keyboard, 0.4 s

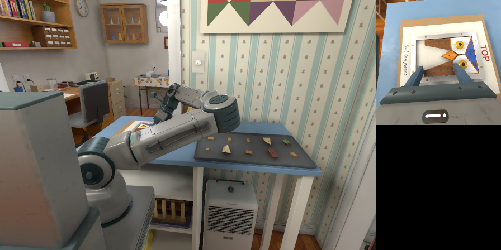R -172 373 905, -57 82 10, 14 -3 99, 76. Base. Camera 421, 0 36 93, 100 0 0

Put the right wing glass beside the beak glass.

> d1 f4 w2 i1 x6
